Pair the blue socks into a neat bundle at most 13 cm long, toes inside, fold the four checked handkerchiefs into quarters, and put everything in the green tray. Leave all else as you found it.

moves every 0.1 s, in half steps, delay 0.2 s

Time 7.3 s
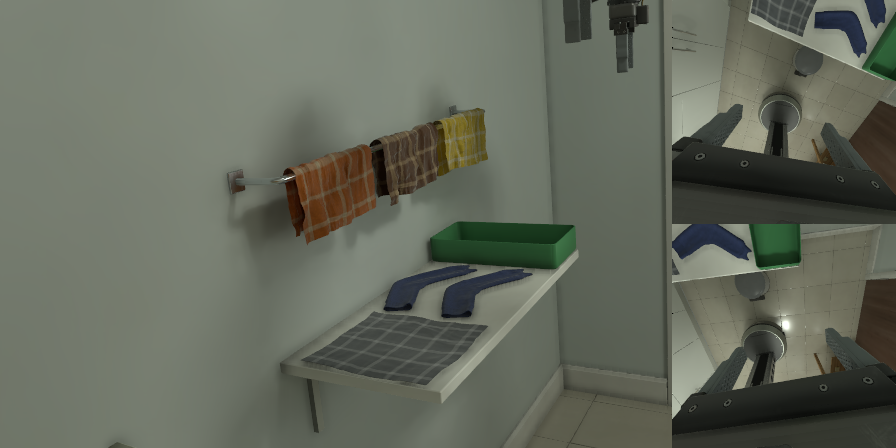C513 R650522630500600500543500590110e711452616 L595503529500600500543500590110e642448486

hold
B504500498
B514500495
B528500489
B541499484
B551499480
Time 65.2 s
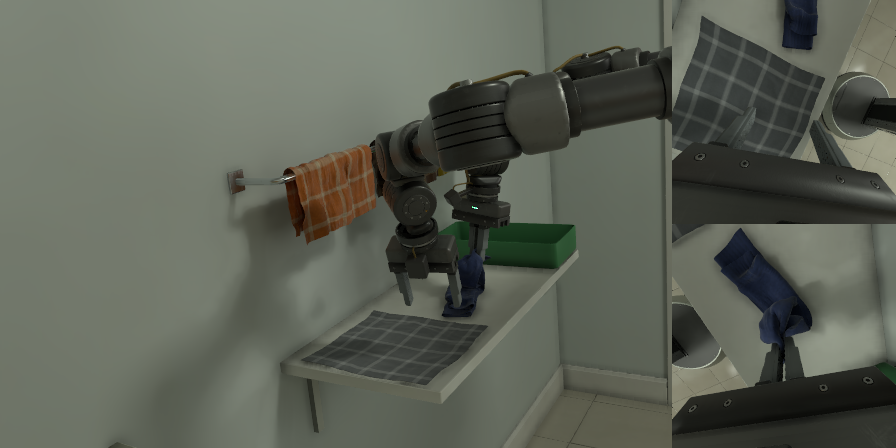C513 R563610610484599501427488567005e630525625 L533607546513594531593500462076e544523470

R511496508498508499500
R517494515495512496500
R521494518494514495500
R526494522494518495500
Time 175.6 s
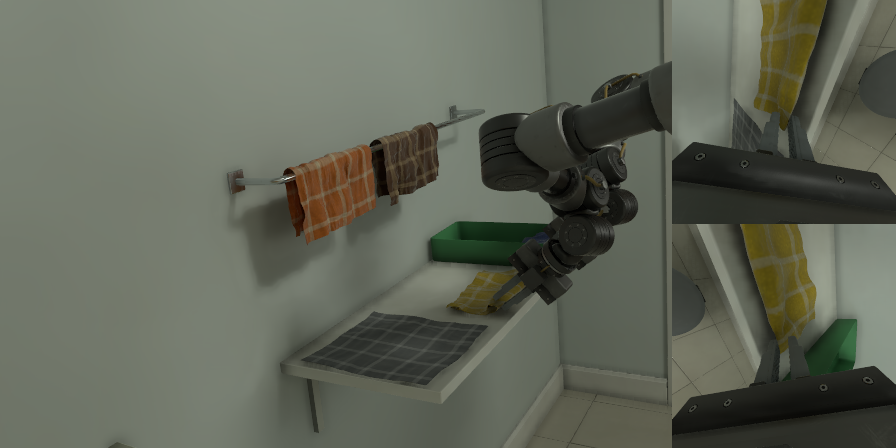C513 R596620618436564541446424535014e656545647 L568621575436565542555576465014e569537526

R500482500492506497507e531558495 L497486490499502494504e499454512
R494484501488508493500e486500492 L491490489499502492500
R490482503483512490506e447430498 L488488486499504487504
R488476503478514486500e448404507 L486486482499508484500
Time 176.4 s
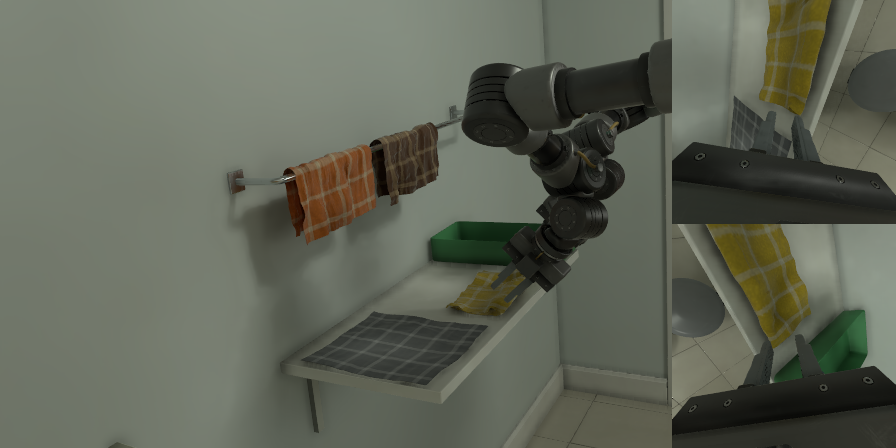C513 R595612618448579534444439555032e653536648 L567614570447572545562569462023e558521516

R488482496472516484506e492442504 L489484485501510481503e461480415
R488488496473516483500e493450502 L489484485501508481500e466486421
R485490497473516486503e494460501 L489482487500508483500
R485494497477520488500e491474496 L491484489499508484500
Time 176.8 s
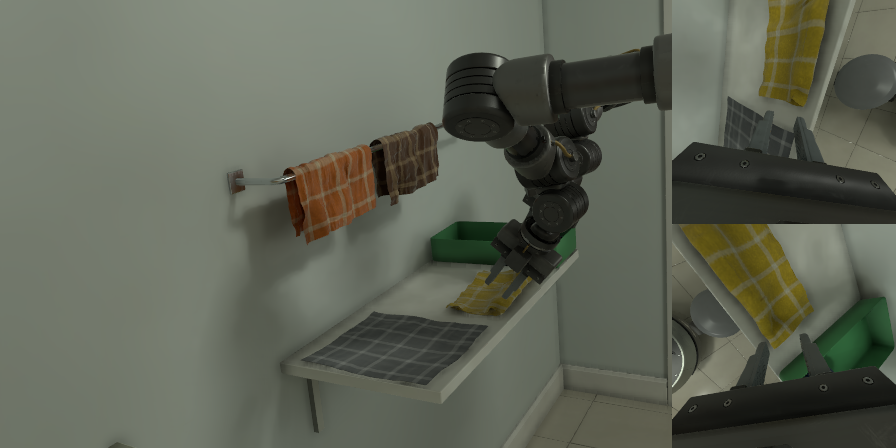C513 R592608617461589523446458573044e651525649 L564610567460578548567561458029e550516500

R486498499481526491500 L492484487499506484503
R484500498488532493500e479490485 L489484487501504486500
R481502496491534496504e470480476 L489484487499502487500
R479500495491534496500 L489486487498502489500
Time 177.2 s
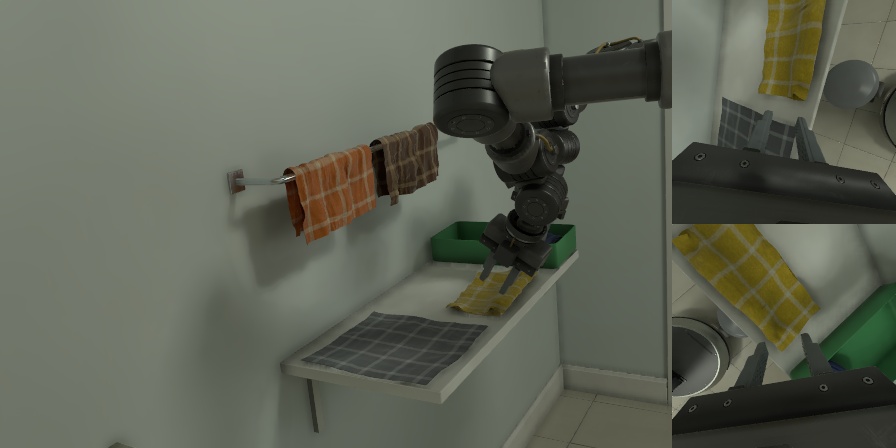C513 R589607617471595514456474586047e648521647 L562607564471582549572553454032e547513489

R478500494491534496500 L491486489498502489504
R480502493491534496500 L491486489501502488500
R480502490491532496504e474498474 L491484489501502488500
R477502488490532497500e474494474 L491486489498504489500
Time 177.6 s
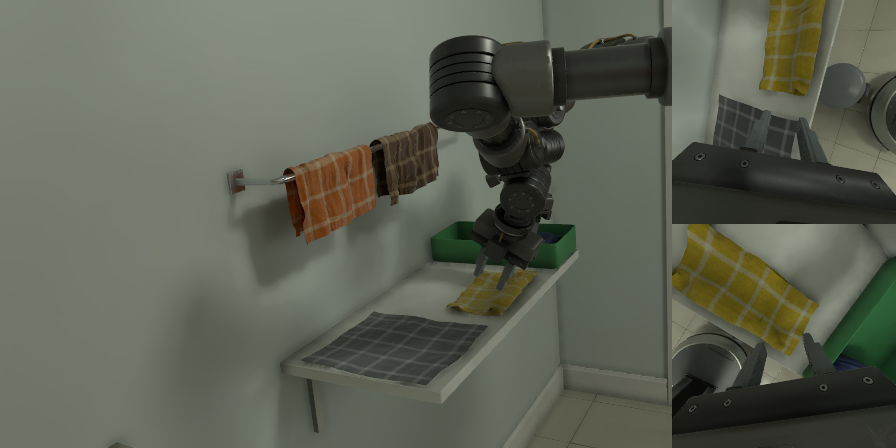C513 R585607616478597514478481596051e643520642 L560604562479585549575546453036e545510482

R475500487491534499500 L493486490498504489503
R476504485492534497500e472500467 L493486490498502489500
R475504484491534496505e470492466 L491484491501502488500
R473504483491534496500e470494463 L493486492501502488500
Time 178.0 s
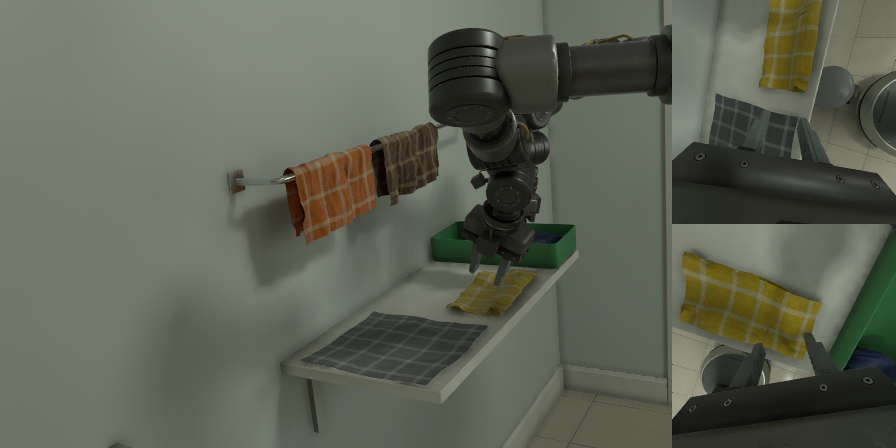C513 R580607613484598512501488599055e637519636 L559601559487586549578540451039e545508476

R473504483491534496500 L494488488499502487503
R470502480491534496500 L493482492498502489500
R473510480490532497503 L493488492498502489500
R474508481491530499500 L495490496500502490500
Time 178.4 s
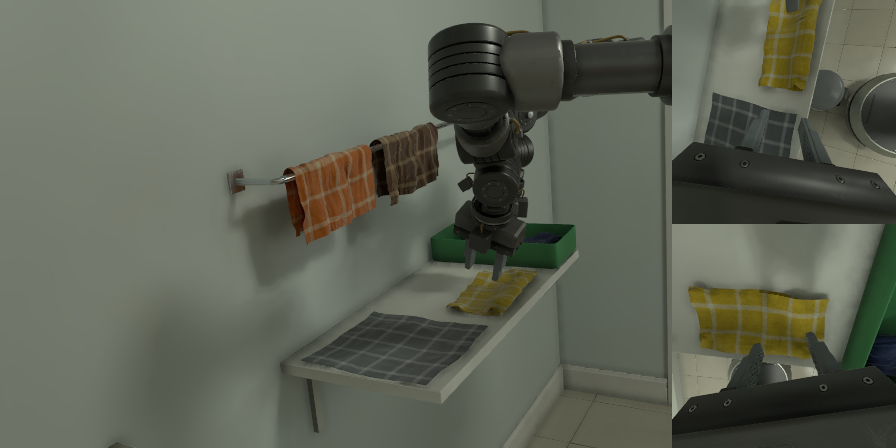C513 R574608610489599509525494597060e632520629 L557598557495587549580533450042e544507471

R477506484494526498500 L495492496499502492500
R482504487495520496500 L498494496499502494500
R487504491497514498500 L498494496501502496500
R494502495497508500500
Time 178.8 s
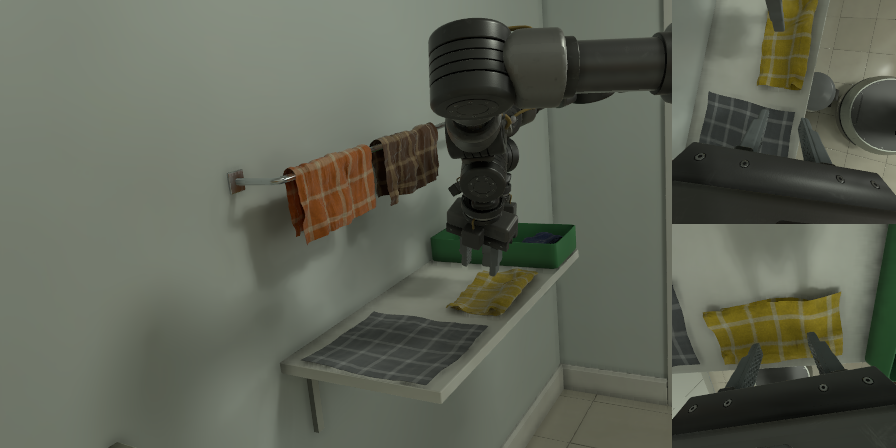C513 R569610606493600505544499590063e628522622 L556596557501588548581527448042e544506469

hold
hold
hold
hold
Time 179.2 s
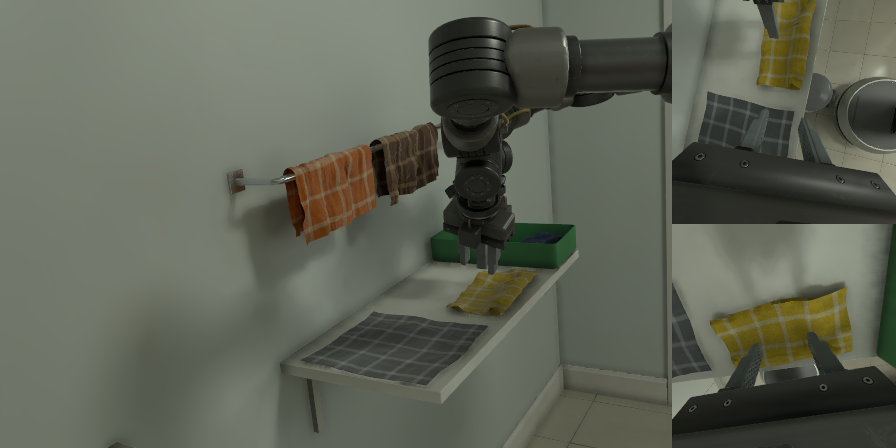C513 R568610605493600504548500588063e627523621 L556595556503587549581527448042e544506468

R501506498
R501512498500498497500
R503520500
R501524498498500496500
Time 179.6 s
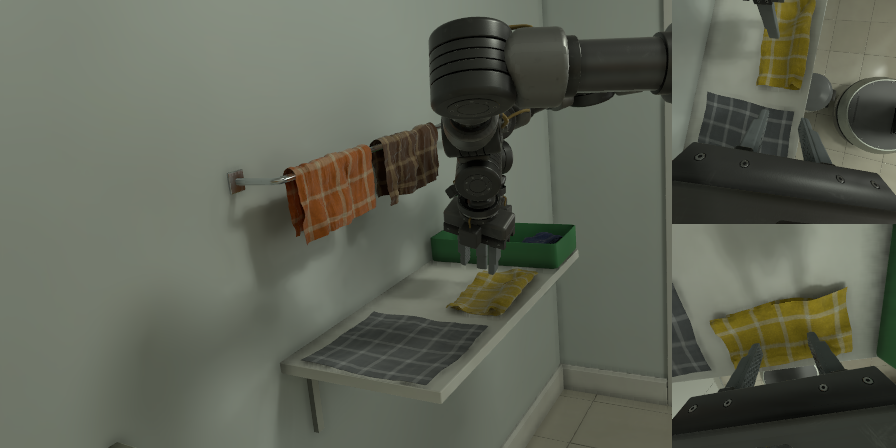C513 R568611605493600504548500588063e627524620 L556596556503587549581527448042e544506468

R503530500498500496500
R503532500498498496500
R504534498498498496500
R504532498498498496500
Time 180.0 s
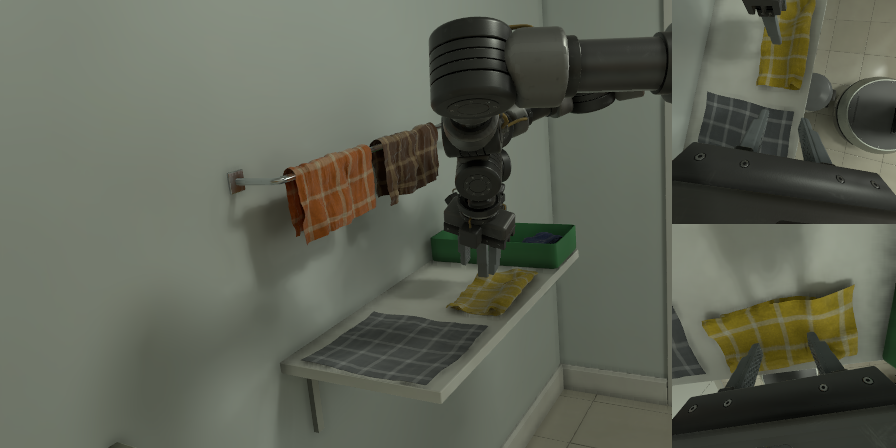C513 R568616605496600502547500588063e626526618 L556596556503587549581527448042e544506468

R504530498498500496500
R503526500
R501518498500500497500
R502512501
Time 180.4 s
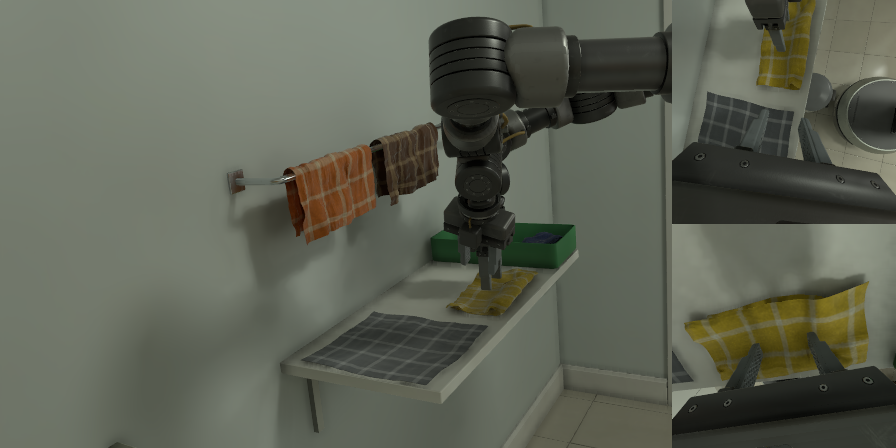C513 R569623605499600501547500588063e625532614 L556596556503587549581527448042e544506468

R500506500
hold
hold
hold
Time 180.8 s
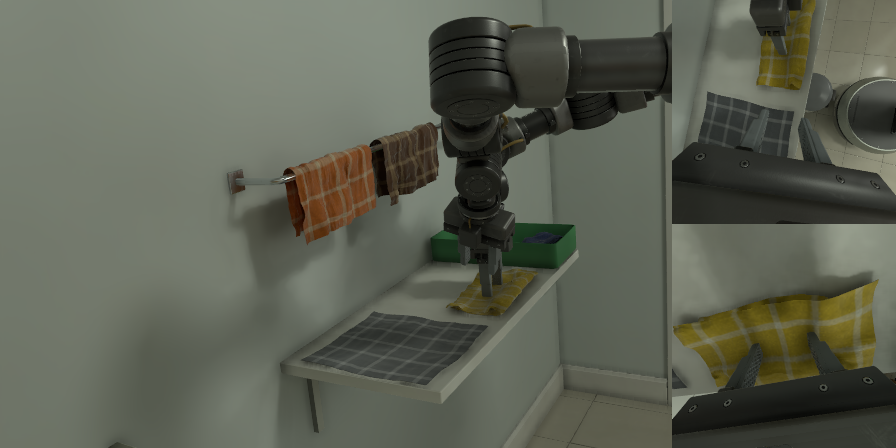C513 R569625605500600500547499588063e624533613 L556596556503587549581527448042e544506468

R500500500
R500502500
R500506500
R502506501
R502506501
R500506500
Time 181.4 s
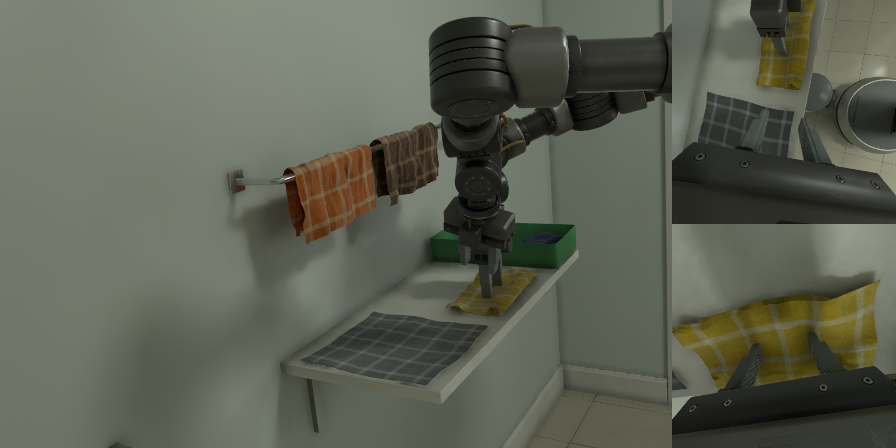C513 R569626605500600501547499588063e624533612 L556596556503587549581527448042e544506468

R501506498
hold
R502506501500500500490
R502506501500500500490
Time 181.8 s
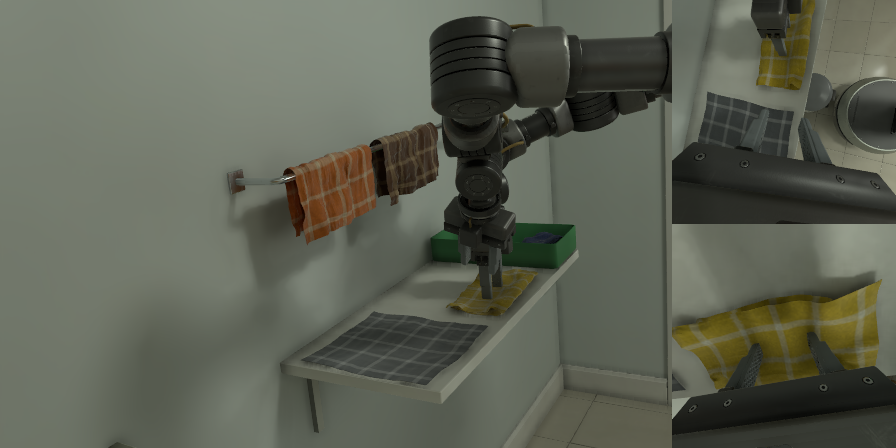C513 R569626605500600500547500588063e624534612 L556595556502587549581527448042e544506468

R500506500500500500490
R500506500501500498497
hold
hold
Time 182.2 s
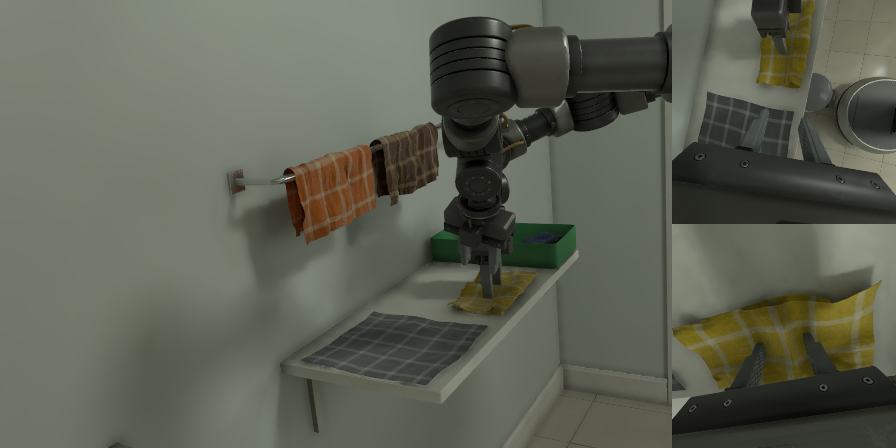C513 R569626605500600500547500588053e624534612 L556595556503587549581527448042e544506468

R502506501500500500500 L499500502
hold
R502506501500500500490
R502506501500500500490
